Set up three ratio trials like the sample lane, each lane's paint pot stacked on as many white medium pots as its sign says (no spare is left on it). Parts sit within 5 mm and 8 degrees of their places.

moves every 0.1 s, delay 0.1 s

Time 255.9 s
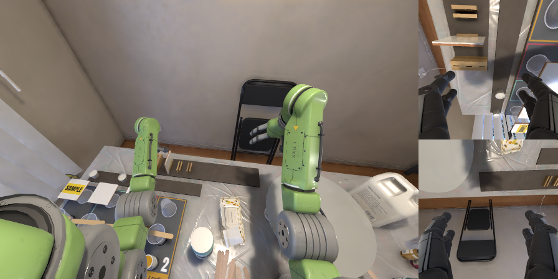C549 R560617353503594534401498514126t518426647i518574647m482574647r482426647e553602268 L424673367475597503487500401118t518567646i518433647m482432646r482567646e448621288

L542504519503500518500
L541509518503501519500
L535519514503501518500
L527529510503500517500
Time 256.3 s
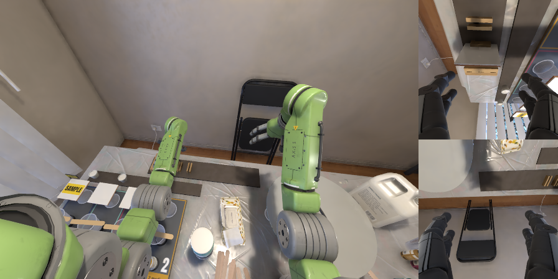C549 R560618352503594534401498514126t518426647i518574647m482574647r482426647e553602267 L440675374453588506487500401118t518567646i518433647m482432646r482567646e459620293

L516529506503500513500
L507523502502501508500
L501512499501501504500
L499504498
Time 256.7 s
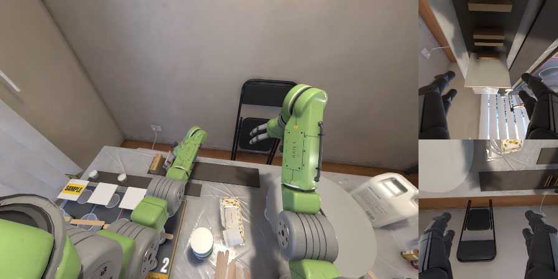C549 R560618352503594534401498514126t518426647i518574647m482574647r482426647e553602267 L447685378437577508487500401118t518567646i518433647m482432646r482567646e466620299

L499499499
hold
hold
hold
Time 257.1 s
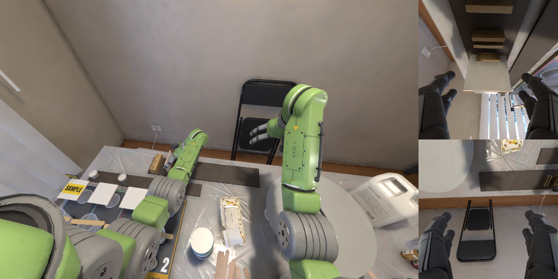C549 R560617352503594534401498514126t518426647i518574647m482574647r482426647e553602268 L447686378436576509486500401118t518567646i518433647m482432646r482567646e467621299

L499500500
L498500500
hold
L499499498
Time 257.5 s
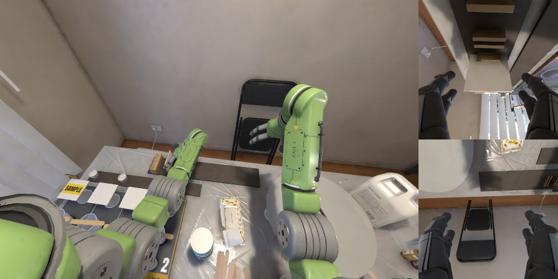C549 R560618352503594534401498514126t518426647i518574647m482574647r482426647e553602267 L446686378436576509486500401118t518567646i518433647m482432646r482567646e467621299

hold
hold
L495504500
L489511500
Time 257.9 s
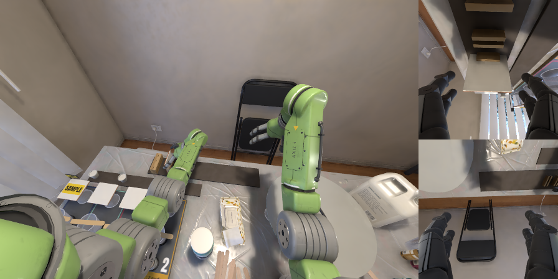C549 R560618352503594534401498514126t518426647i518574647m482574647r482426647e553602267 L446686378436577509486500401118t518567646i518433647m482432646r482567646e466621299

L484518500
L482521501
L484517501
L489511500
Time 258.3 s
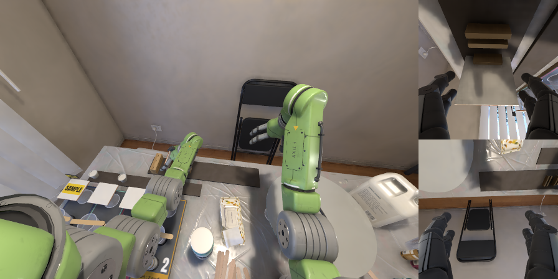C549 R560618352503594534401498514126t518426647i518574647m482574647r482426647e553602267 L440694378436576509487500401118t518567646i518433647m482432646r482567646e464622301

hold
hold
hold
L500499499
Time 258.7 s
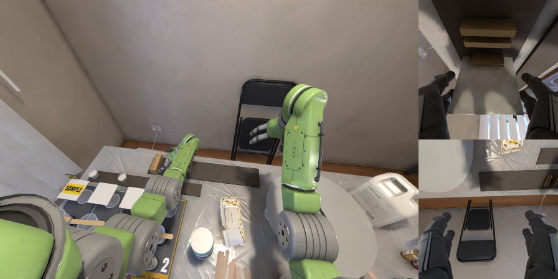C549 R560617352503594534401498514126t518426647i518574647m482574647r482426647e553602267 L438696379436576509486500401118t518567646i518433647m482432646r482567646e463622301

Lt500498500i500503500m500504500r500496500
Lt500492500i500508500m500510500r500491500
Lt500489500i500512500m500513500r500487500
Lt500491500i500511500m500513500r500488500
Lt500494500i500506500m500513500r500487500
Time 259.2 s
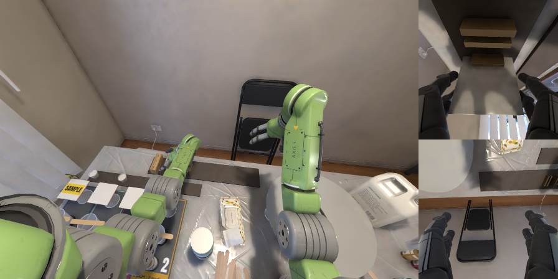C549 R560618352503594534401498514126t518426647i518574647m482574647r482426647e553602267 L438696379436577509486500401099t518557646i518442647m482444646r482556646e463622301

Lt500503500i500498500m500506500r500494500
Lt500507500m500505500r500494500
Lt500499501i500507501m500504501r500495501
Lt500490501i500517501m500514500r500487500
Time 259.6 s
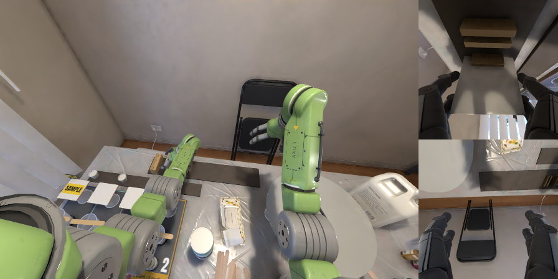C549 R560618352503594534401498514126t518426647i518574647m482574647r482426647e553602267 L438696379436576509486500401102t518560647i518442647m482452646r482548646e463622301

Lt500483501i500525500m500521498r500480498
Li500524499m500519498r500480498
Lt500486500i500524499m500515499r500483499
L500498499m500512500r500485500
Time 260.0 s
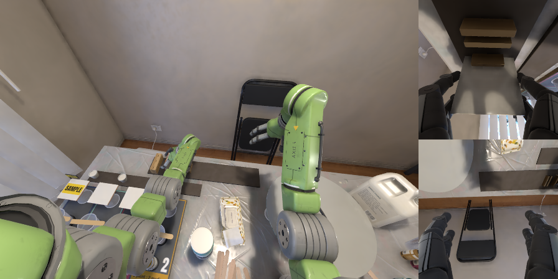C549 R560618352503594534401498514126t518426647i518574647m482574647r482426647e553602267 L438696379436576509486500401095t518556647i518446647m482460645r482542645e463622301

L500490499
L500479499500500499500
L500467497499500495500
L500462492498500490500
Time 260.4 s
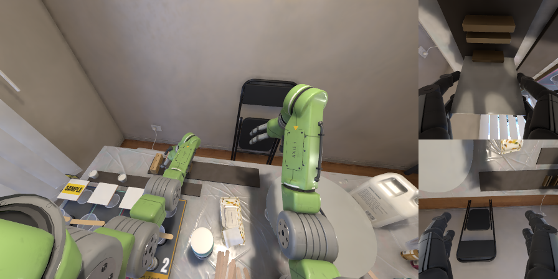C549 R560618352503594534401498514126t518426647i518574647m482574647r482426647e553602267 L438691378437577509486500401094t518556647i518446647m482460645r482542645e462622298

L501468483498500485500
L501479473497499482500
L502489469497499480500
L502493469497500479500
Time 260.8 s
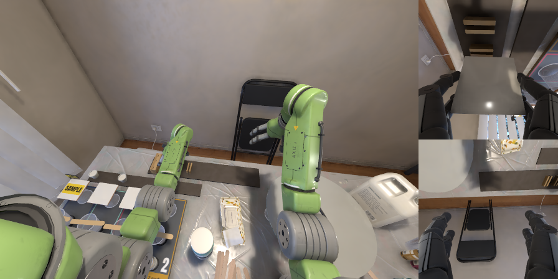C549 R560617352503594534401498514126t518426647i518574647m482574647r482426647e553602268 L439680371455589507486501401094t518556647i518446647m482460645r482542645e457623288

L502497469496500480500
L502498469496500480500
L502498469496500479500
L502498469496500479500
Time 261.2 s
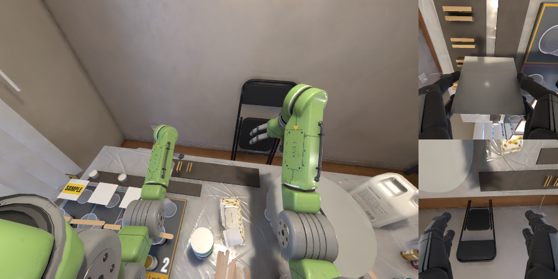C549 R560618352503594534401498514126t518426647i518574647m482574647r482426647e553602268 L441679359482598503486501401094t518556647i518446647m482460645r482542645e452623278

L502499470496499479500
L502500470497499479500e491501483
L502500470497500479500
L503500470496500479500
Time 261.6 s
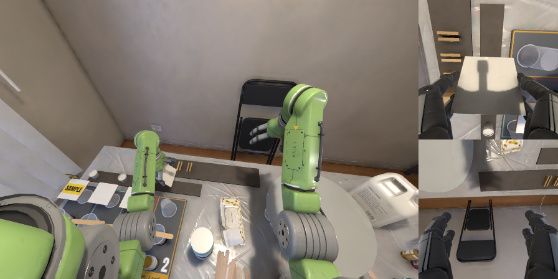C549 R560617352503594534401498514126t518426647i518574647m482574647r482426647e553602268 L442679348508600500486501401094t518556647i518446647m482460645r482542645e449622272

L503499470496500479500
L503500470497500479500
L503501469497500479500
L503502469497500479500
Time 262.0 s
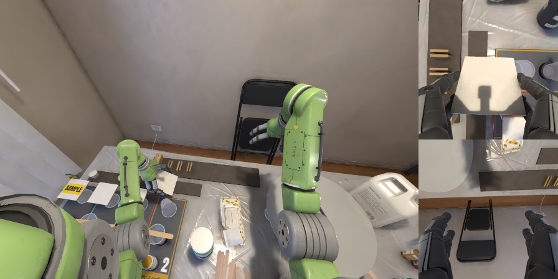C549 R560617353503594534401498514126t518426647i518574647m482574647r482426647e553602268 L445678335540592495486501401094t518556647i518446647m482460645r482542645e446621265

L503503468496500480500
L503505468496500480500
L503510471497500480500
L502515475497500482500
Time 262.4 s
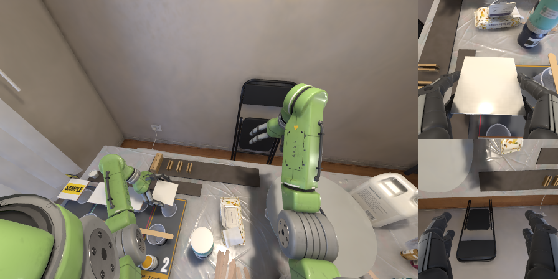C549 R560617353503594534401498514126t518426647i518574647m482574647r482426647e553602268 L446679324561579492486500401094t518556647i518446647m482460645r482542645e445619262

L501516483498501487500
L501514492499501492500
L501508497
hold
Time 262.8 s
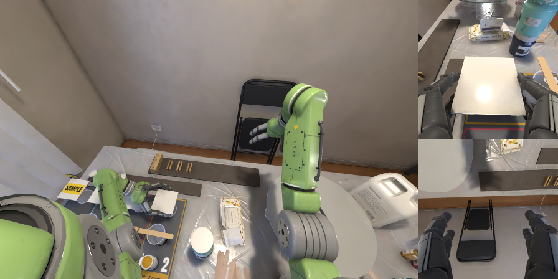C549 R560617353503594534401498514126t518426647i518574647m482574647r482426647e554602268 L447685317576564490486501401094t518556647i518446647m482460645r482542645e442621263

L500499499
hold
Lt500487501i500522499
L500502499499499500500
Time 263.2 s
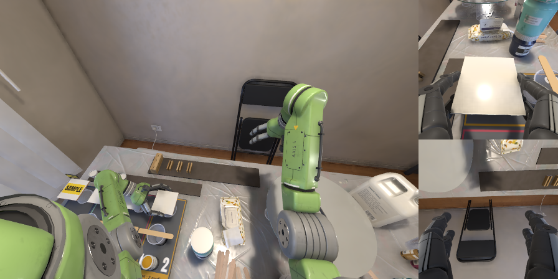C549 R560617353503594534401498514126t518426647i518574647m482574647r482426647e553602268 L447686316576564489486500401094t518556647i518446647m482460645r482542645e442621263

L500505499
L500507499499499500500
L500505499
L500503499
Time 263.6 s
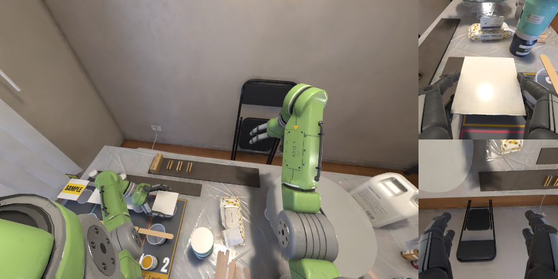C549 R560617353503594534401498514126t518426647i518574647m482574647r482426647e553602268 L447688316576564489487499401094t518556647i518446647m482460645r482542645e442623264

hold
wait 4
L501499499
hold
hold
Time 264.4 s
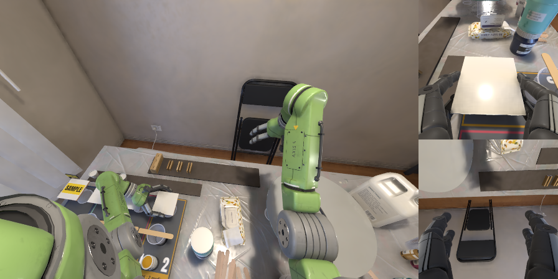C549 R560617353503594534401498514126t518426647i518574647m482574647r482426647e553602268 L448689316576564489487499401094t518556647i518446647m482460645r482542645e442623264

hold
Lt500493501i500512501m500506501r500493501
Lt500499500i500500501m500501500r500500501
Lt500501500i500499500m500499500r500501500
Lt500502500i500499500
Lt500502500i500499500m500499500r500500499
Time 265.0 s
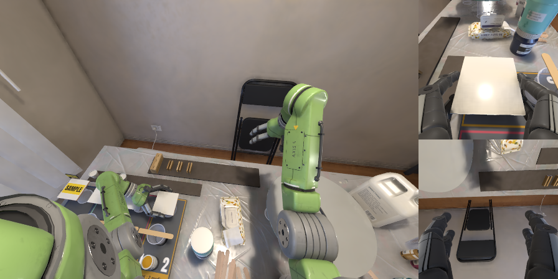C549 R560617353503594534401498514126t518426647i518574647m482574647r482426647e553602268 L448689316576564489487499401098t518558647i518443647m482457646r482545646e442623264

Lt500502500i500498500m500499500r500501500
Lt500505500i500492500m500488501r500512501
Lt500509500i500487500m500477500r500522501
Lt500511500i500486500m500473499r500525499
Lt500510500m500483500r500515500
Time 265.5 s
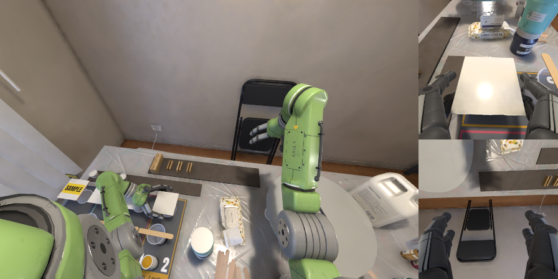C549 R560617353503594534401498514126t518426647i518574647m482574647r482426647e553602268 L447689316576564489487499401123t518568647i518430647m482434646r482566647e442623264

Lt500504500m500494500r500505500
Lm500501501
Lt500498500i500501500
Li500503500
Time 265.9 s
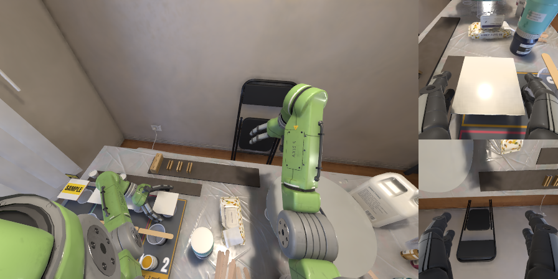C549 R560617353503594534401498514126t518426647i518574647m482574647r482426647e553602268 L447689316576564489487499401126t518573647i518426647m482428646r482572646e442623264

L497496500
L490490500
L480481502
L471472503
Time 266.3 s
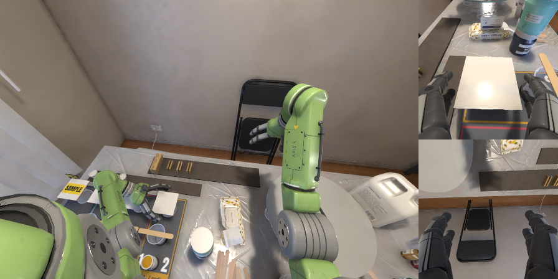C549 R560617353503594534401498514126t518426647i518574647m482574647r482426647e553602268 L443685317576564490487499401126t518571647i518429647m482429647r482571646e440620265

L473469503
L484472501
L495481500
L500490499
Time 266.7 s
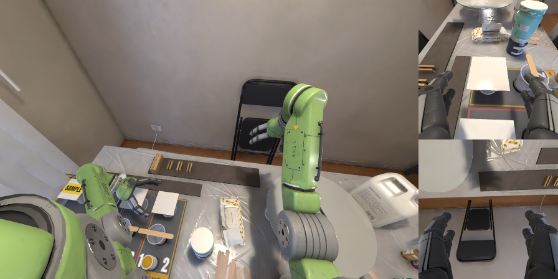C549 R561617353503594534401498514126t518426647i518574647m482574647r482426647e554602268 L436674318576564490487499401126t518571647i518429647m482429647r482571646e436611268

hold
hold
hold
L501493506
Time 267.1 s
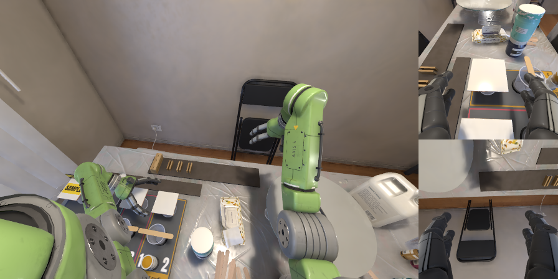C549 R560617353503594534401498514126t518426647i518574647m482574647r482426647e553602268 L436674318576564489487499401126t518571647i518429647m482429647r482571646e436611268

L502485515e497495508
L504474527e495491515
L506467536e494488521
L507461541e492483526
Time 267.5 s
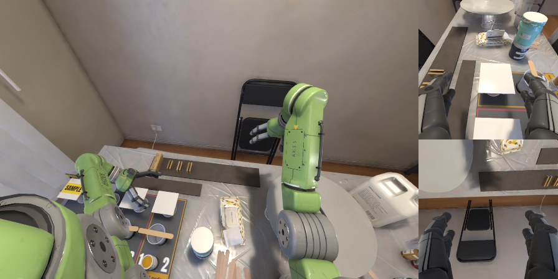C549 R560617353503594534401498514126t518426647i518574647m482574647r482426647e554602268 L437664328576564489487499401126t518571647i518429647m482429647r482571646e434607274

L506462540e492482527
L505469531
L504479521
L502489509
